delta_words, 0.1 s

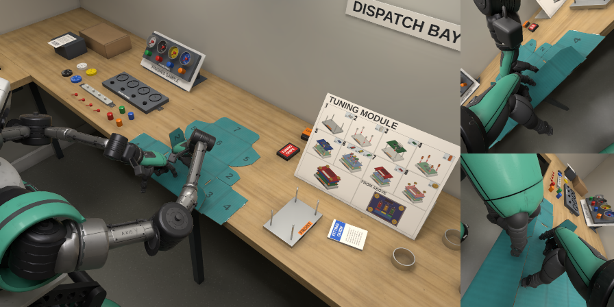R -165 993 990, 0 100 0, -65 0 76, 69, tips 17 -10 122, 15 105 124, 6 44 74, -10 40 66, -22 39 60. L -233 959 899, 0 100 -1, -81 0 -59, 71, tips 15 12 123, 17 -104 124, 6 -43 74, -10 -41 66, -22 -39 60. Base. Camera 1886, 0 68 73, 100 0 0

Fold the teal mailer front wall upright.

R right 1 down 8 near 1 tipaway 0 close 2t501502501i501499501m500500500r500500501l500500500 L down 9 away 2 tipnear 1 tipleft 2 close 3t500500500i501508502m500500500l501500499 B500500500
